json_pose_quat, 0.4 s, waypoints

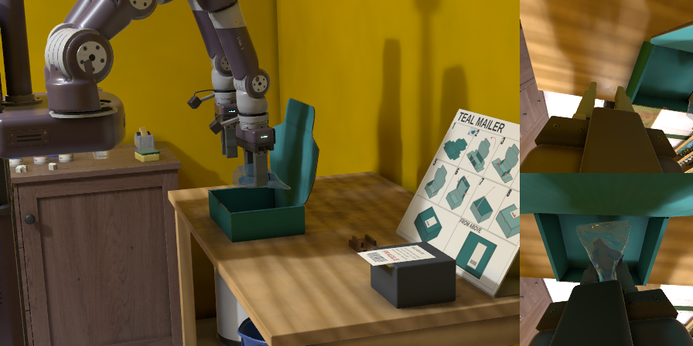R 442 -21 892, 2 5 -100, 22 -97 -5, 32. L 429 195 920, 0 1 -100, 1 -100 -1, 36. Base. Camera -12 -1885 1322, 24 95 -21, 97 -25 -4
{"right": {"position": [0.442, -0.021, 0.892], "rotation": [0.025, -0.994, -0.110, -0.013], "gripper": 0.032}, "left": {"position": [0.429, 0.195, 0.920], "rotation": [0.003, -1.000, -0.003, 0.000], "gripper": 0.036}, "base": [0.000, 0.000, 0.000]}

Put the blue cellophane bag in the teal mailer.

{"right": {"position": [0.443, 0.039, 0.854], "rotation": [0.001, -1.000, -0.002, -0.004], "gripper": 0.027}, "left": {"rotation": [0.003, -1.000, -0.003, -0.001]}}
